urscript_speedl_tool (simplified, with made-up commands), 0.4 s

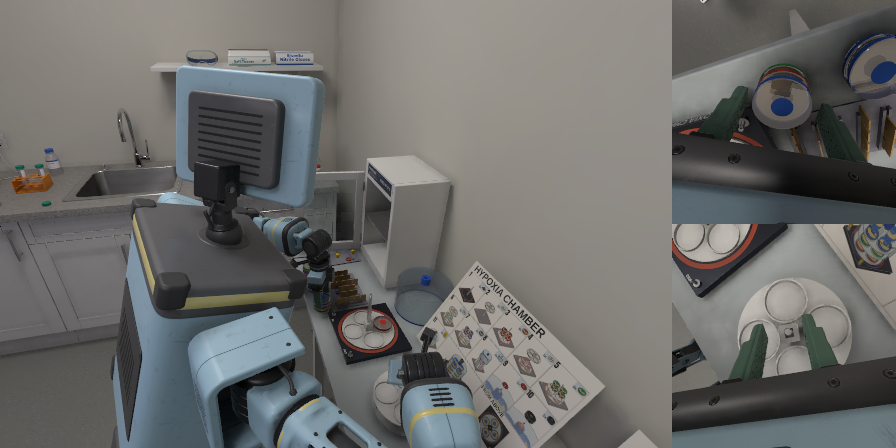R 189 735 578, 7 81 58, 99 2 -15, 37. L -27 802 944, 9 100 -2, 26 0 96, 74. Base. Camera 850, 1 49 87, 100 -2 0

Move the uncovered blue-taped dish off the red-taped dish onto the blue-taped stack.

right: speedl(in_tool([0.000, 0.000, 0.000, 0.00, 0.00, 0.00]), a=5)
right: rq_move(168)
left: speedl(in_tool([0.000, -0.001, 0.000, 0.00, 0.00, 0.00]), a=5)
left: rq_move(124)
set_base([0.000, 0.000, 0.000])
